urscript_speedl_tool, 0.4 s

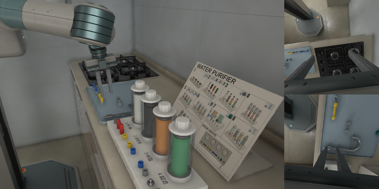R -169 400 943, 10 99 3, 92 -10 37, 30. L -472 80 1530, 0 100 0, -38 0 93, 128. Base. Camera 532, 0 40 91, 100 1 0

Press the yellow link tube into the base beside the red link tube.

speedl(in_tool([0.223, -0.002, 0.015, 0.00, 0.00, 0.00]), a=5) # right
rq_move(195) # right
speedl(in_tool([0.000, 0.001, 0.000, 0.00, 0.00, 0.00]), a=5) # left
rq_move(0) # left
set_base([0.000, 0.000, 0.000])
